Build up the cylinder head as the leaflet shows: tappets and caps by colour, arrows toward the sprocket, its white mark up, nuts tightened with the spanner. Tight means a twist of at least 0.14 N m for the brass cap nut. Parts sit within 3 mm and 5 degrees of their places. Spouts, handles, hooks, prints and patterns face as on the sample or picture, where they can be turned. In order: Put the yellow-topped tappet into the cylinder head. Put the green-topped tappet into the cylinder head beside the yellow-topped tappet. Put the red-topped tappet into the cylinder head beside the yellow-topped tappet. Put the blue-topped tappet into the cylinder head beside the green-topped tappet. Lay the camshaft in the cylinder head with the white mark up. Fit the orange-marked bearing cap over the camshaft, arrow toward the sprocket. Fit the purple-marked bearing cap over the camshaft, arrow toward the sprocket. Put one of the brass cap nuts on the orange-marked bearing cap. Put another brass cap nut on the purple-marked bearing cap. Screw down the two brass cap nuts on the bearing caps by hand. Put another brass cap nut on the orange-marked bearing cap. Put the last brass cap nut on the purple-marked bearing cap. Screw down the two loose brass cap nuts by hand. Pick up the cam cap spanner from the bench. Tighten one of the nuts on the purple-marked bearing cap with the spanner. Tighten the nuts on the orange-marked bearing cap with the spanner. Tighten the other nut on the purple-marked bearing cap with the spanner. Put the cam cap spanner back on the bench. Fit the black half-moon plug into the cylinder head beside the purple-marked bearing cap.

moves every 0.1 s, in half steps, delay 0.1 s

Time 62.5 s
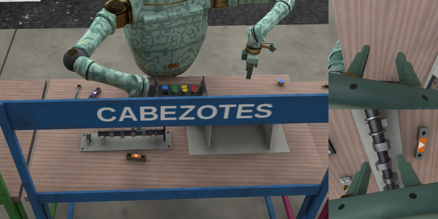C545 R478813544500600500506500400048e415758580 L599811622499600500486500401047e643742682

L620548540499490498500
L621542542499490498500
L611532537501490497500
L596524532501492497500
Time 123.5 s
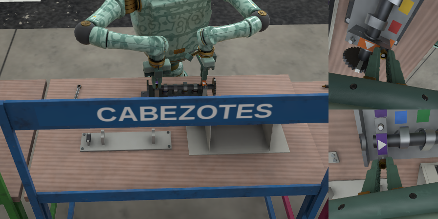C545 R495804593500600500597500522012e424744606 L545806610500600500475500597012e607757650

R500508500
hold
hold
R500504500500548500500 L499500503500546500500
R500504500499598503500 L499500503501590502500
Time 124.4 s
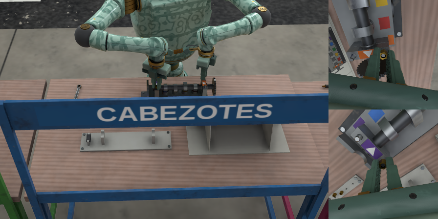C545 R495806593500600500591500458012e424748606 L545806610500600499535500594012e608752650

R502504499499622503500 L498498501501612502500
R502504499499622503500 L498498501501612502500
R502504499499620503500 L498498501501610502500
R503504498499620503500 L498498501501610502500
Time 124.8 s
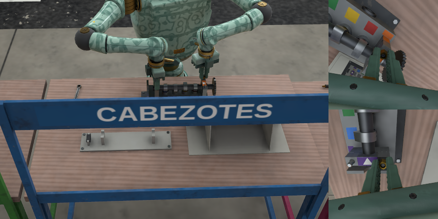C545 R495806594501600500516500401012e423752606 L545806610500600500595500530012e607746650

R503504498499622503500 L498498501501610502500
R503504498499620503500 L498498501501610502500
R502504496499620503500 L498498501501610502500
R502504496499620503500 L498498501501608502500
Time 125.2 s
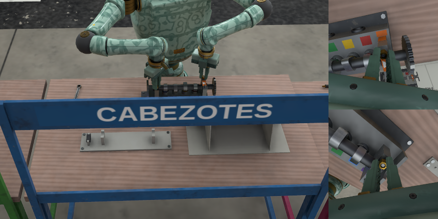C545 R495806594500600500434500425012e424757607 L545806610500600500588500452012e607741650

R502504496499620503500 L498498501501610502500
R502504496499620503500 L498498501501610502500
R502504496499620503500 L498498501501610502500
R499504496499620503500 L498498501500608500500
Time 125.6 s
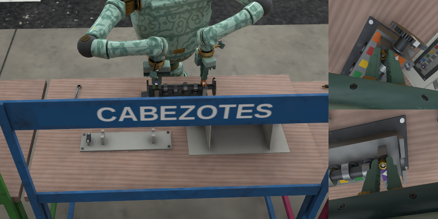C545 R495806594500600500400500502012e425762607 L545806610500600500526500404012e606737650

R499504496499622503500 L498498501500610500500
R499504496499622503500e506510501 L498498501501610502500
R499504496501622504500e504502499 L498498501500612500500
R498504497501620504500e503500498 L498498501500610500500
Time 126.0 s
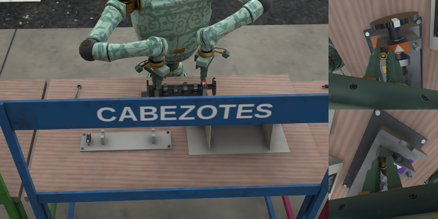C545 R495806594501600500437501578012e425766608 L545807610500600500449500414012e605734650

R498504497501620504500e503500498 L498498501500608500500
R499504498501612504500 L498498501500602500500
R499504498501572504500 L498498501500566500500
R499504498499530503500 L498498501500526500500
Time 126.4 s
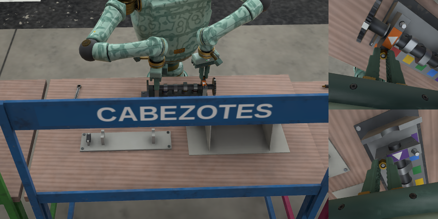C545 R495806594501600500516500599012e426767608 L546807610500600500403500474012e604731650

hold
hold
R500500500500500500500
hold
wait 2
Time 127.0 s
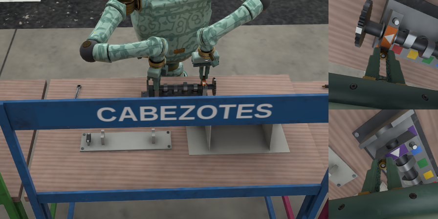C545 R495806593501600500529500596012e426768608 L546807610500600500401500486012e604731650

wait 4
R498498501500500500510 L498498501500498500510
R498500501500500500508 L498498501500498500508
hold
R501500502500470500500 L500498500500470500500
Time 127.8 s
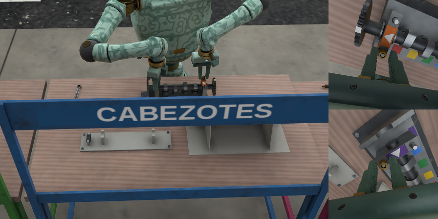C545 R495806593501600500529500596020e426768608 L545806611500600500401500486020e604731650

R500502500500422500500 L500498500500422500500
R499502498500390500500 L500500500500392500500
R500500500499382498500 L501500502500382500500
R500498500501382497500 L501498502500380500500
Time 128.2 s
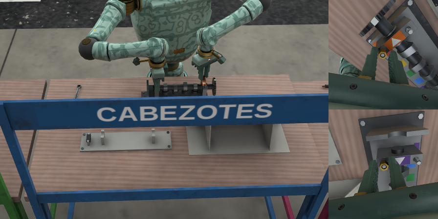C545 R495806593500600500472500596020e425765607 L545806610500600500424500435020e604732650

R498496501501380497500 L499498503500378500500
R500496500499380498500 L498500501500380500500
R501498502499380498500 L500500500500382500500
R501498502502380499500 L500500500500380500500
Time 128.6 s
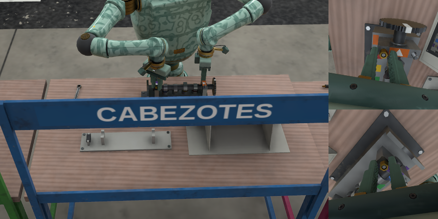C545 R495806593500600500408500540020e424759607 L545806610500600500503500400020e605735650

R500498500502382499500 L501500502500380500500e506526498
R500498500501382497500 L498498501500380500500
R498498501501380497500 L501500502500380500500
R498496501499380498500 L501498502500380500500
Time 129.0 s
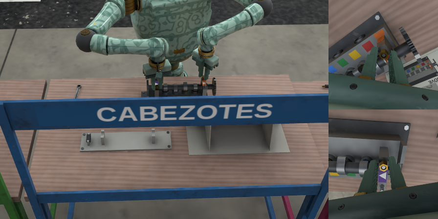C545 R495806593500600500410500456020e424754606 L545806610499600500578501438020e607739650

R500498500499380498500 L499500503502380499500
R500498500501382497500 L500500500502382499500
R498498501502380499500 L500500500500380500500
R498498501502382499500 L500498500499382498500
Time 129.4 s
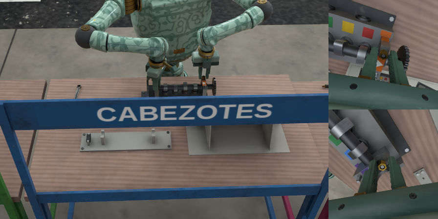C545 R495806593500600500476500403020e424749606 L545806610499600500598501520020e607743650

R501498502501380497500 L499500503501380497500
R501498502501382497500 L498500501500382500500
R500498500499382498500 L500500500500382500500e500534500
R500496500499382498500 L501498502500382500500
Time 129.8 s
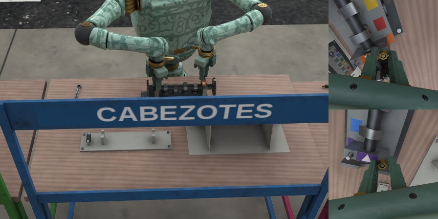C545 R495806593500600500559500419020e424745606 L545806610500600499548501588020e608748650

R500498500502380499500 L501500502500380500500
R499498503502380499500 L499500503501380497500
R500498500500382500500 L500500500502382499500
R500498500500410500500 L500500500500412500500
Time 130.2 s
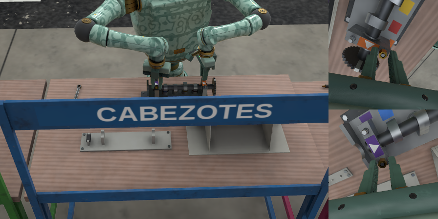C545 R495805593500600500600500493020e425741606 L545806610500600500463500593020e607755650

R501498502500458500489 L501500502500458500489
R499498503500490500500
hold
R498498501500532500500 L498498501500532500500
